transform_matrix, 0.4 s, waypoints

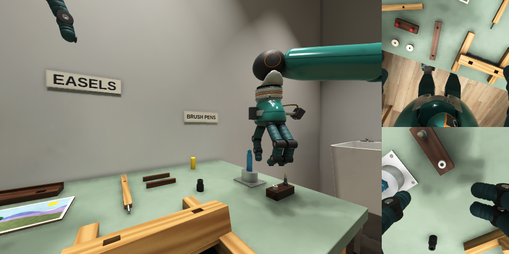R 254 -446 95, 1 0 -100, -68 73 -1, 64, tips 0 -48 145, 12 34 135, -12 34 135. L 439 -15 326, 0 0 -100, 0 -100 0, 126, tips 0 75 145, 12 -74 147, -12 -74 147. Base. Camera 157 -66 180, 69 -73 -1, -73 -69 0
right matrix: -0.729 -0.685 0.005 0.254 -0.685 0.729 -0.004 -0.446 -0.001 -0.006 -1.000 0.095; gripper: 0.064; thumb: 0.000 -0.048 0.145; index: 0.012 0.034 0.135; middle: -0.012 0.034 0.135
left matrix: 1.000 0.000 0.000 0.439 0.000 -1.000 -0.001 -0.015 0.000 0.001 -1.000 0.326; gripper: 0.126; thumb: 0.000 0.075 0.145; index: 0.012 -0.074 0.147; middle: -0.012 -0.074 0.147
base: 0.000 0.000 0.000

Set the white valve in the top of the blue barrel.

right matrix: -0.698 -0.716 0.005 0.252 -0.716 0.698 -0.004 -0.453 -0.001 -0.006 -1.000 0.063; gripper: 0.031; thumb: 0.000 -0.029 0.129; index: 0.012 0.015 0.130; middle: -0.012 0.015 0.130
left matrix: 1.000 0.000 0.000 0.439 0.000 -1.000 0.000 -0.015 0.000 0.000 -1.000 0.326
